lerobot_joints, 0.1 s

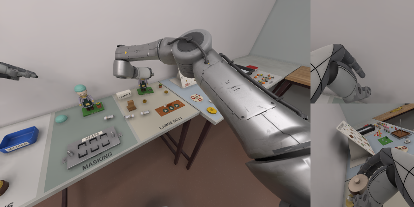R joints 110 17 -103 53 -118 88 -11, 830 -25 165, 82 0 -58, -1 -100 0, 41, tips 14 21 134, 26 78 135, 7 78 135, -11 47 60. L joints 67 109 -68 120 57 -29 123, 650 468 270, 58 -59 -57, -71 -70 1, 12, tips 15 -31 134, 17 -71 136, 7 -47 80, -10 -44 71. Torso joints 553. Base. Camera 140 -8 464, 77 -10 -62, -13 -99 0
{"right_j1.pos": 110.0, "right_j2.pos": 17.1, "right_j3.pos": -103.4, "right_j4.pos": 53.4, "right_j5.pos": -117.9, "right_j6.pos": 87.6, "right_j7.pos": -10.7, "right_grip.pos": 39, "right_thumb_x.pos": 13.8, "right_thumb_y.pos": 21.2, "right_thumb_z.pos": 133.8, "right_index_x.pos": 26.1, "right_index_y.pos": 78.0, "right_index_z.pos": 135.3, "right_middle_x.pos": 6.9, "right_middle_y.pos": 78.2, "right_middle_z.pos": 135.0, "right_ring_x.pos": -11.0, "right_ring_y.pos": 46.8, "right_ring_z.pos": 60.3, "left_j1.pos": 67.0, "left_j2.pos": 108.7, "left_j3.pos": -67.6, "left_j4.pos": 119.6, "left_j5.pos": 57.5, "left_j6.pos": -29.2, "left_j7.pos": 123.1, "left_grip.pos": 12, "left_thumb_x.pos": 15.2, "left_thumb_y.pos": -30.5, "left_thumb_z.pos": 134.3, "left_index_x.pos": 16.6, "left_index_y.pos": -71.0, "left_index_z.pos": 135.7, "left_middle_x.pos": 6.6, "left_middle_y.pos": -47.0, "left_middle_z.pos": 80.3, "left_ring_x.pos": -10.5, "left_ring_y.pos": -43.7, "left_ring_z.pos": 71.0, "t1.pos": 553.5, "forward.pos": 0.0, "left.pos": 0.0, "turn_left.pos": 0.0}

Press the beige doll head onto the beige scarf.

{"right_j1.pos": 108.7, "right_j2.pos": 13.5, "right_j3.pos": -102.9, "right_j4.pos": 44.8, "right_j5.pos": -118.3, "right_j6.pos": 85.9, "right_j7.pos": -14.9, "right_grip.pos": 25, "right_thumb_x.pos": 16.6, "right_thumb_y.pos": 55.6, "right_thumb_z.pos": 123.6, "right_index_x.pos": 23.7, "right_index_y.pos": 59.5, "right_index_z.pos": 130.7, "right_middle_x.pos": 6.4, "right_middle_y.pos": 61.5, "right_middle_z.pos": 129.7, "right_ring_x.pos": -11.0, "right_ring_y.pos": 46.6, "right_ring_z.pos": 60.2, "left_j1.pos": 67.0, "left_j2.pos": 108.7, "left_j3.pos": -67.6, "left_j4.pos": 119.5, "left_j5.pos": 57.5, "left_j6.pos": -29.2, "left_j7.pos": 123.1, "left_grip.pos": 12, "left_thumb_x.pos": 14.9, "left_thumb_y.pos": -30.7, "left_thumb_z.pos": 134.3, "left_index_x.pos": 16.4, "left_index_y.pos": -70.8, "left_index_z.pos": 135.6, "left_middle_x.pos": 6.6, "left_middle_y.pos": -47.1, "left_middle_z.pos": 80.5, "left_ring_x.pos": -10.5, "left_ring_y.pos": -43.0, "left_ring_z.pos": 70.5, "t1.pos": 553.5, "forward.pos": 0.0, "left.pos": 0.0, "turn_left.pos": 0.0}
